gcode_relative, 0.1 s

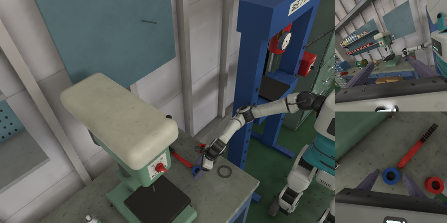R 534 -538 873, 23 -35 -91, -83 -55 0, 87. L 362 350 1336, 37 -93 -7, -91 -35 -23, 128. Camera 1128 3 2107, -46 -56 -69, -71 70 -10

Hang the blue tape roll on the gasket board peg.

T1 G91 G1 X-0.1 Y0.1 Z-0.5
